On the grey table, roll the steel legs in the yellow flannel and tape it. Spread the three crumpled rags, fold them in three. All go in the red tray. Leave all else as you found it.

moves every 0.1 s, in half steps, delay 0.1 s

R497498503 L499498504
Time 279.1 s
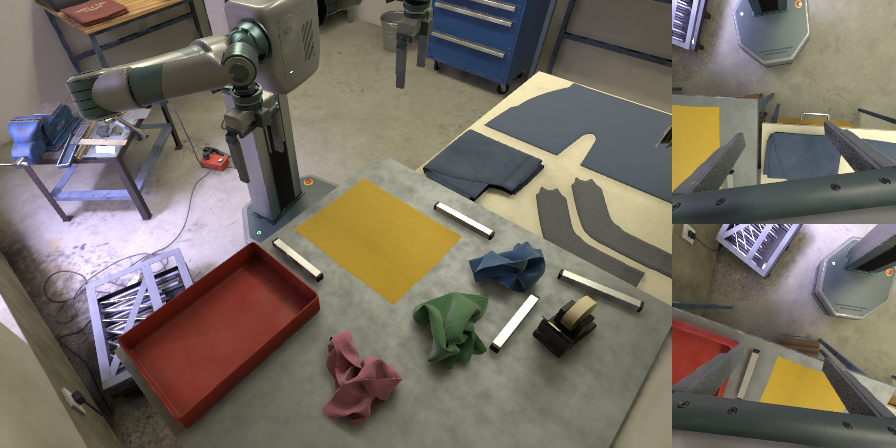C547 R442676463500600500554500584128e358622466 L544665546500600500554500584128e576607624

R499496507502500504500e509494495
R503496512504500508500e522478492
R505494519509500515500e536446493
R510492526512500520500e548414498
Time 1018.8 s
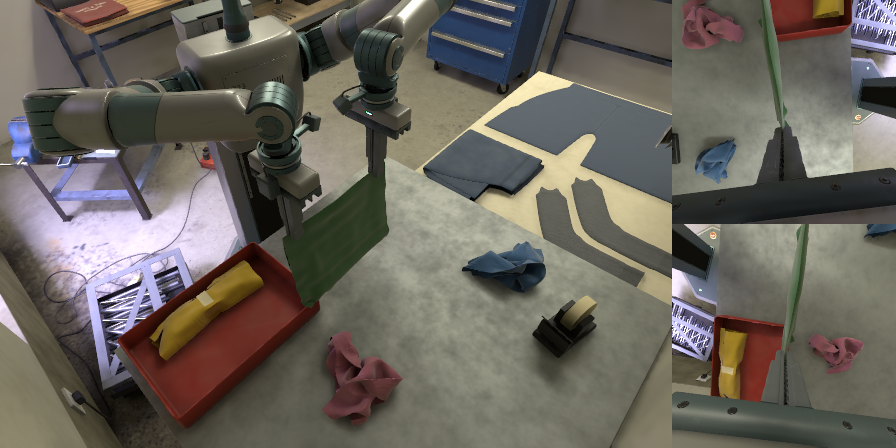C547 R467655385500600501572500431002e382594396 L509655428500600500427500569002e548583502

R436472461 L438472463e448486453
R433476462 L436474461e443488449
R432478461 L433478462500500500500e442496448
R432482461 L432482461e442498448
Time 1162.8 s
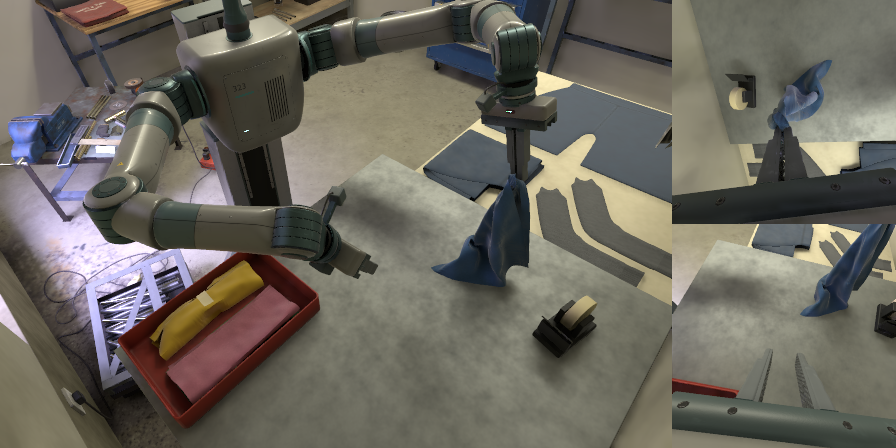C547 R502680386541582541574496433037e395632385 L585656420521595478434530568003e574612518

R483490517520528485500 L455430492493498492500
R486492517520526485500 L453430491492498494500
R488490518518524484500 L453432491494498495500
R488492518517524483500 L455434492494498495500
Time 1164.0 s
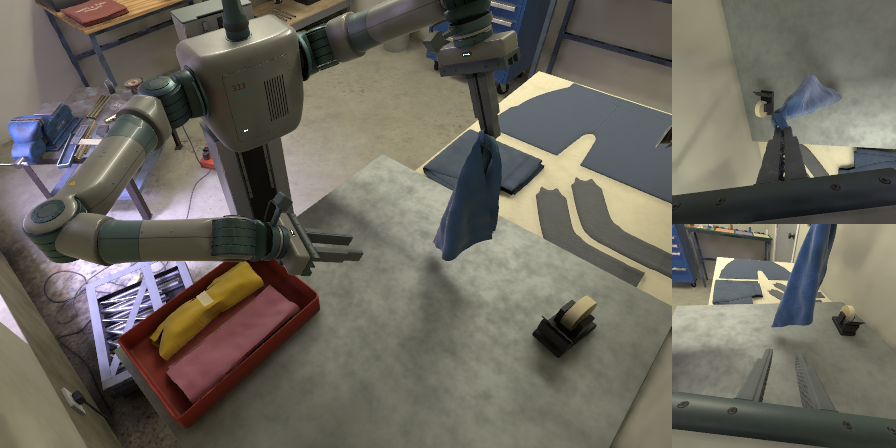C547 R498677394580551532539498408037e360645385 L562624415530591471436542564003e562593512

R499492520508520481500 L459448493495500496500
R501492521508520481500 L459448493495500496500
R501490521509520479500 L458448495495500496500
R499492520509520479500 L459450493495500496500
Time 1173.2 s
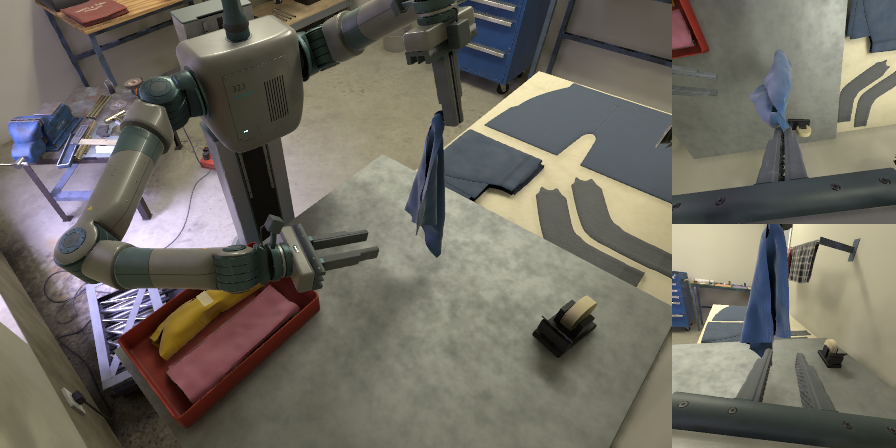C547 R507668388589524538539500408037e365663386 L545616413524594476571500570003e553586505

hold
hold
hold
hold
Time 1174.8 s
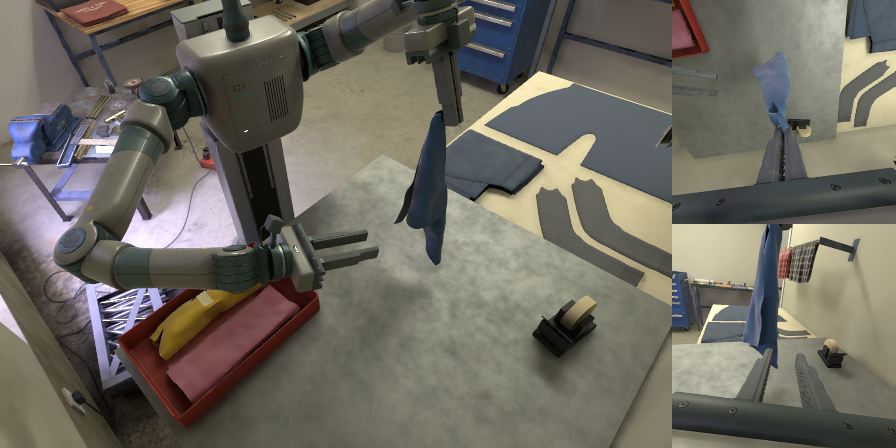C547 R507668388589524538539500408037e365663386 L545616414524594476571500571003e553586505

hold
hold
hold
hold
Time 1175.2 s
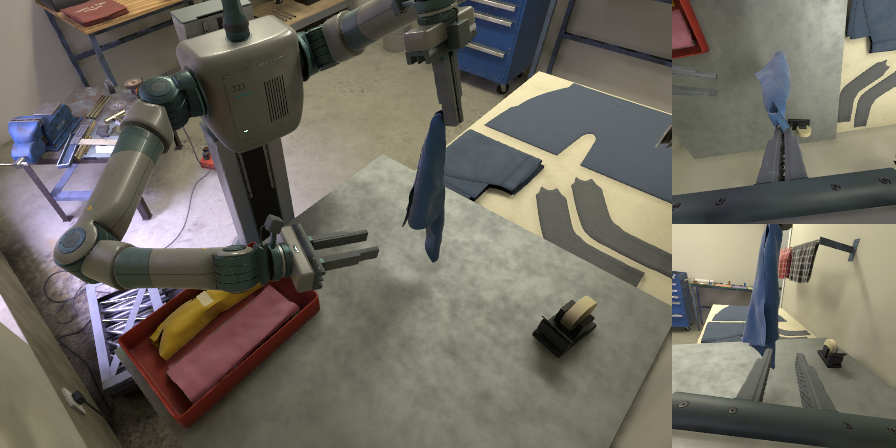C547 R507668388589524538539500408037e365663386 L545616414524594476571500571003e553586505

hold
hold
hold
hold
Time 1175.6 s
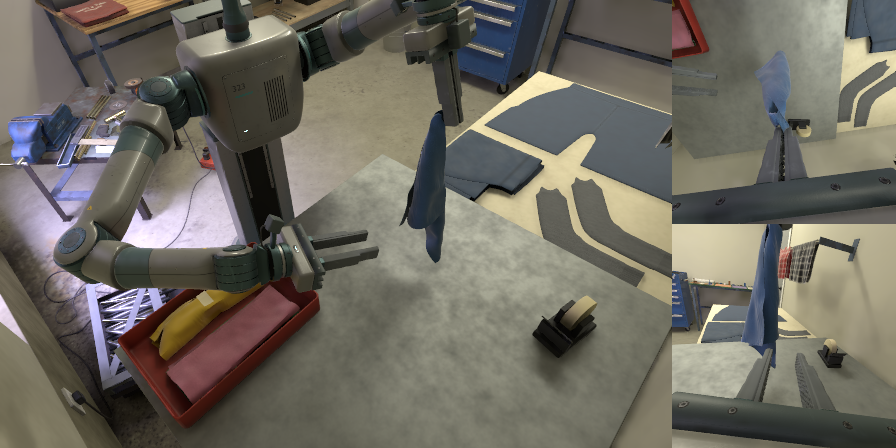C547 R507668388589524538539500408037e365663386 L545616414524594476571500571003e553586505

hold
hold
hold
hold
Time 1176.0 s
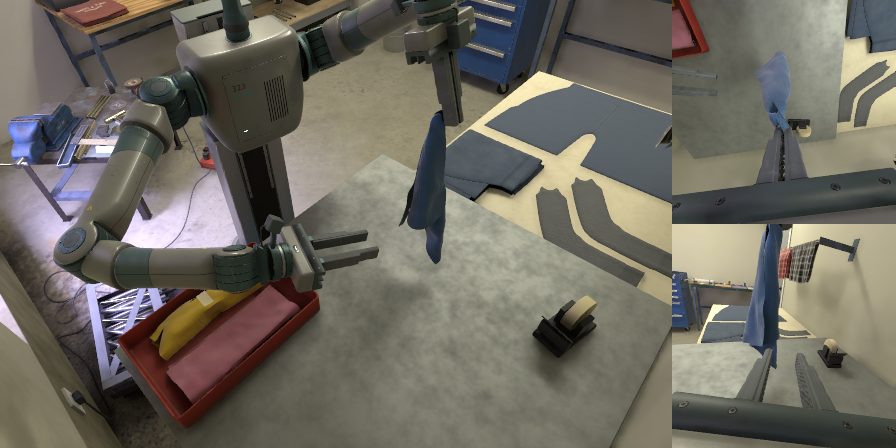C547 R507668388589524538539500408037e365663386 L545616414524594476571500571003e553586505

hold
hold
hold
R504498508500498500497
R507500513500494500500
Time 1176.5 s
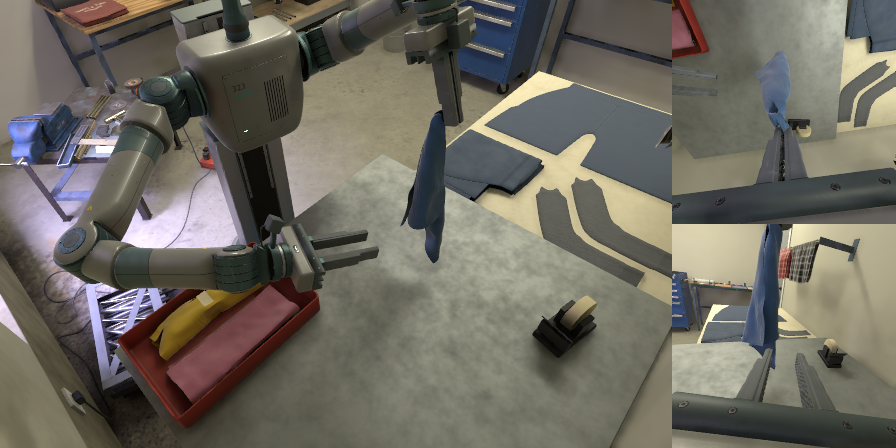C547 R507668388589524538539500408037e365663386 L545616414524594476571500571003e553586505

R512504523500488500500
R516506528500484500500
R519508533501482498500
R519506533501480498500
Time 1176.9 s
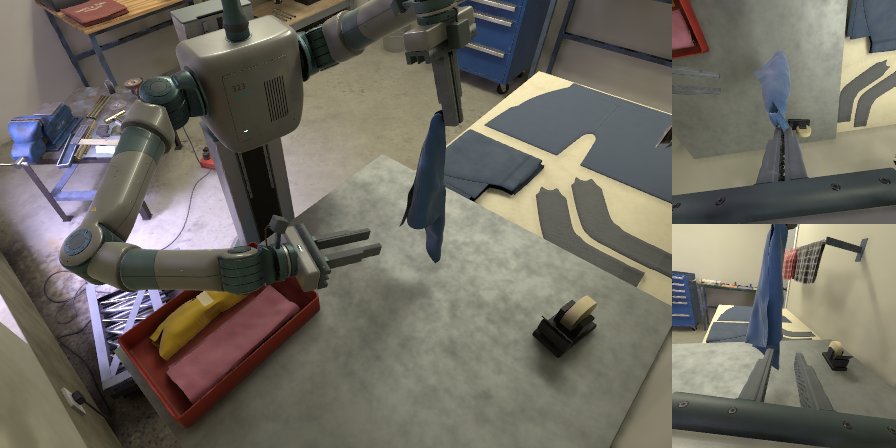C547 R508668391587524543544500410034e369665386 L545616414524594476571500571003e553586505

R519506533501480498500
R518504532498480499497
R519508533500480500500
R518508535500480500500
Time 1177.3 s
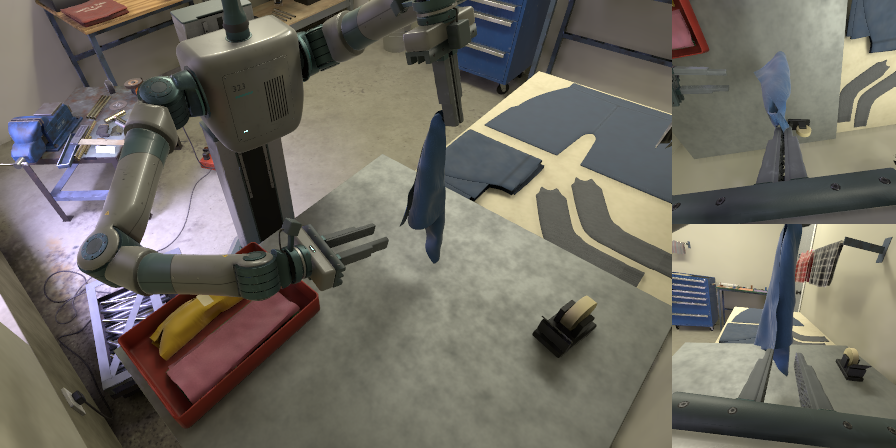C547 R512670396582523552554500416031e376667386 L545616413524594476571500571003e553586505

R519506533501480498500
R518506532501482498500e552504503
R514504527500484500500
R510504523500488500500
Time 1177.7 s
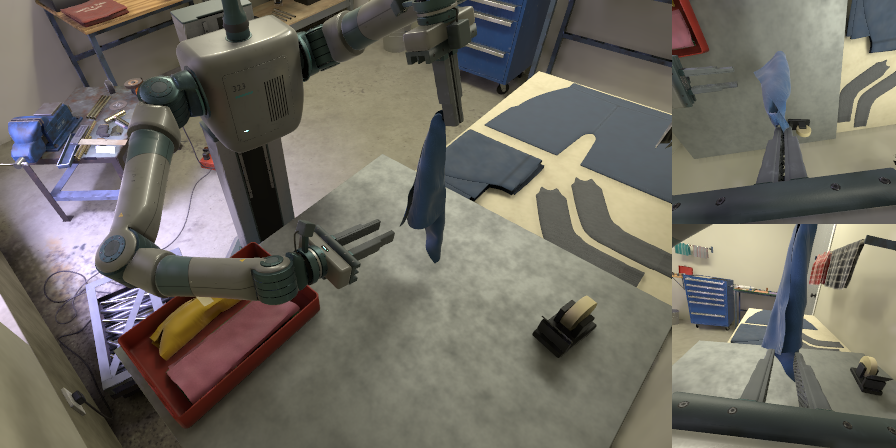C547 R515671401575522562563500423031e384669386 L545616414524594476571500571003e553586505

R506502515
hold
R500498503500498500500
hold
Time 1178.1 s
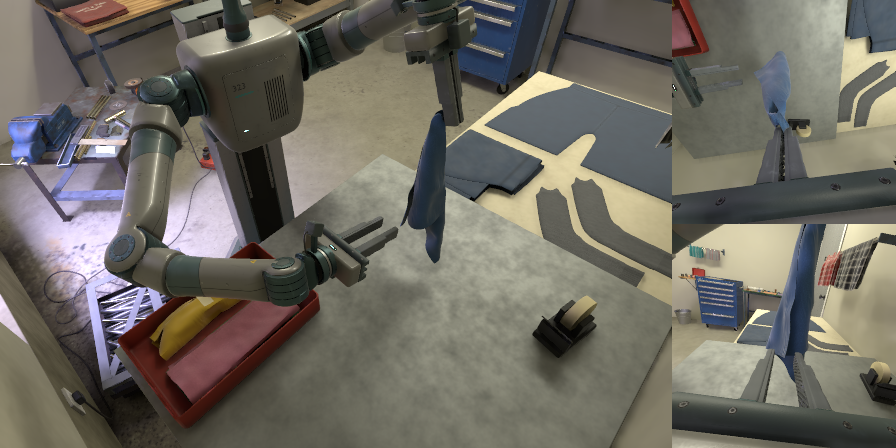C547 R516672403572522566567500426031e388669386 L545616414524594476571500571003e553586505

hold
hold
R505500509
R513502516
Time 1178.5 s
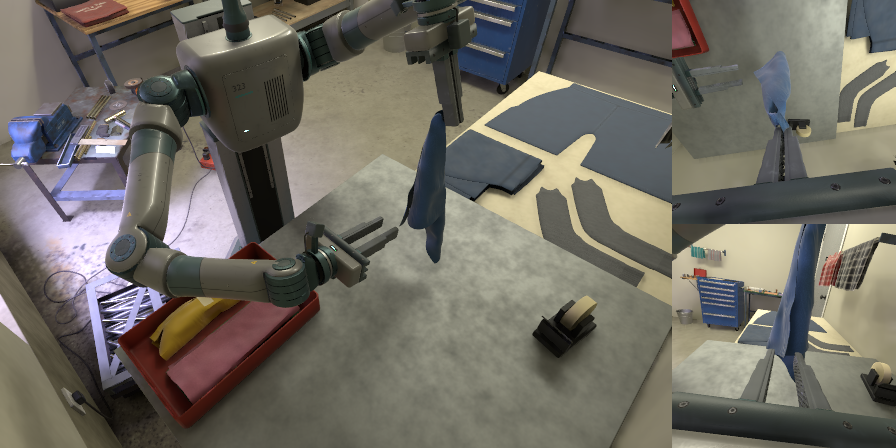C547 R516672403572522566568500427031e388669386 L545616414524594476571500571003e553586505

R522506523
R529508528
R533510532
R533512532
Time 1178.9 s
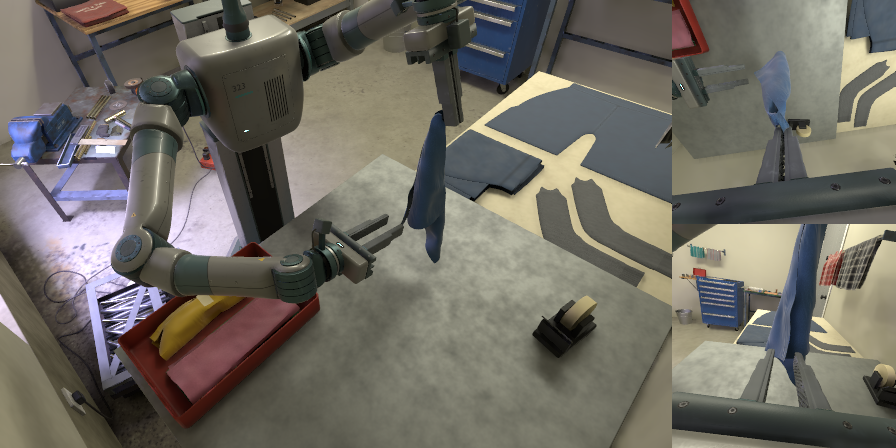C547 R520673407572522566568500427031e391669387 L545616414524594476571500571003e553586505

R532510531
R527510530
R521506525
R516506518
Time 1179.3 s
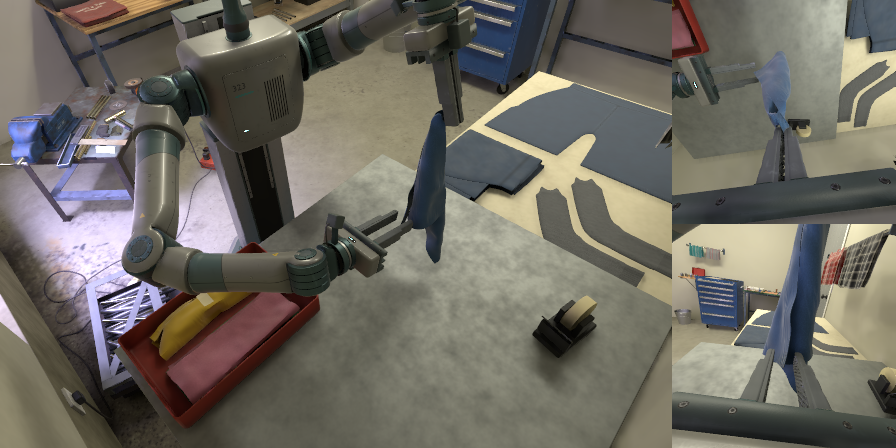C547 R526675411572522566568500427031e395671388 L545616414524594476571500571003e553586505

R512504514
R507502511
R505500507
hold
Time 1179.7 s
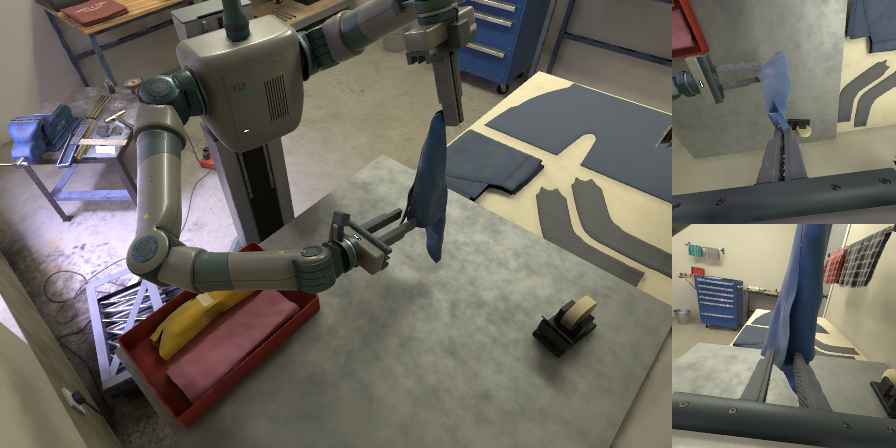C547 R528676413572522566568500427031e397672388 L545616414524594476571500571003e553586505

hold
R499498502498500499490
hold
hold
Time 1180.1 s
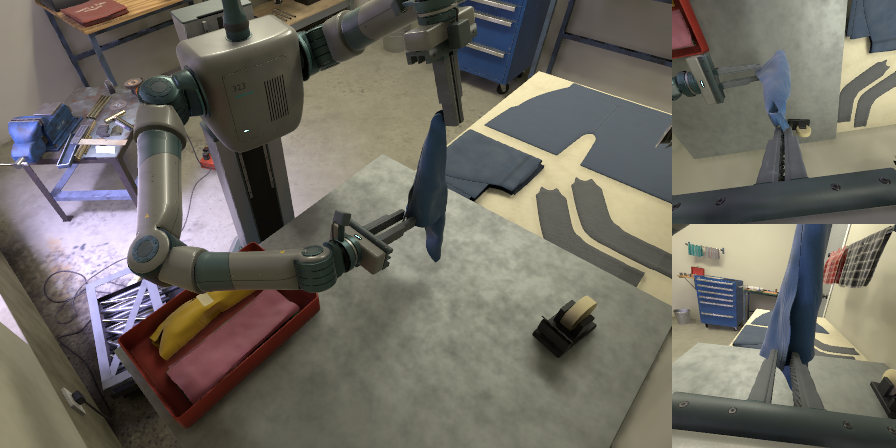C547 R528676413572522566568500427021e397672388 L545616414524594476571500571003e553586505

hold
R497498503500500500493
hold
hold
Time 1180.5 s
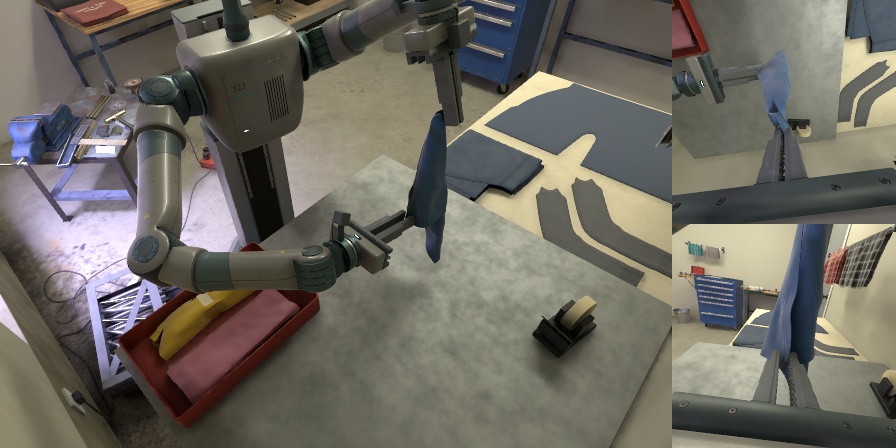C547 R528676413572522566568499427014e397672388 L545616414524594476571500571003e553586505

hold
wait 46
R499498502500500500493
R499498502500500500493
hold
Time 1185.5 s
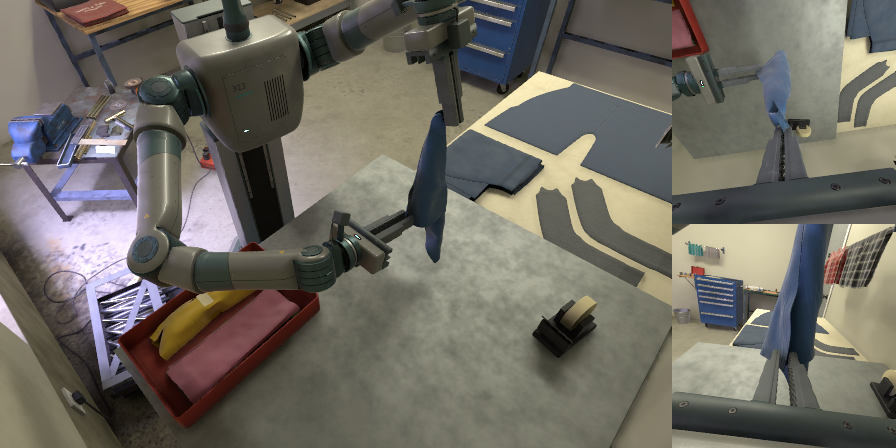C547 R528676413572522566568500427007e397672388 L545616414524594476571500571003e553586505

R500498503500500500495
hold
hold
hold
